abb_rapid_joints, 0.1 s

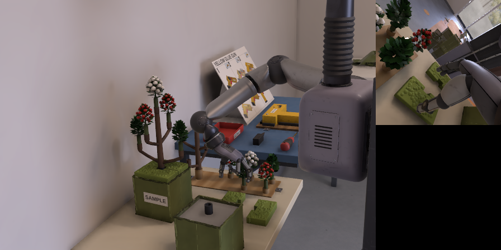R joints 101 27 56 91 -54 -90 -141, 397 -93 90, -1 0 -100, -97 -23 1, 76, tips 13 -5 104, 20 84 106, 5 84 105, -8 34 56. Torso joints 737. Base. Camera -330 1035 705, 59 -74 -31, -79 -61 -6
MoveAbsJ [100.5,26.8,56.4,90.7,-54.3,-89.7,-141.4], vmax, fine, tool0;
g_MoveTo 75.9;
Set_thumb [12.8,-4.7,104.3];
Set_index [19.6,83.6,105.5];
Set_middle [5.3,84.0,105.3];
Set_ring [-8.4,33.6,55.9];
Set_torso [736.6];
Set_base [0.0,0.0,0.0];

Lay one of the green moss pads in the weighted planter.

MoveAbsJ [96.6,25.2,55.0,86.6,-56.5,-87.4,-143.8], vmax, fine, tool0;
g_MoveTo 75.5;
Set_thumb [12.7,-4.9,104.2];
Set_index [19.6,83.0,105.3];
Set_middle [5.4,84.6,105.3];
Set_ring [-8.3,33.7,56.0];
Set_torso [735.4];
Set_base [-0.2,0.1,0.0];
